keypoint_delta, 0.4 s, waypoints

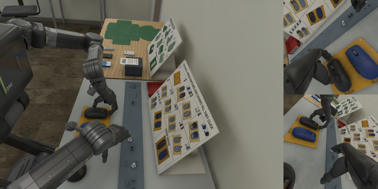R -64 607 399, 0 100 0, 36 0 93, 96, tips 15 -12 123, 21 106 124, 4 106 125, -13 107 122, -28 104 102. L -140 653 629, -36 93 0, -93 -36 -2, 60, tips 15 -9 124, 24 -84 126, 6 -84 125, -10 -40 66, -22 -39 59. Base. Camera 1493, 5 65 76, 100 -7 0

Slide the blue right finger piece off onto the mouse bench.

R500507502501501500500501500t500500500m500500500r500500500l500500500 L500500500496498500504501500t500500500i500500500m500500500r500500500l500500500 B500500500
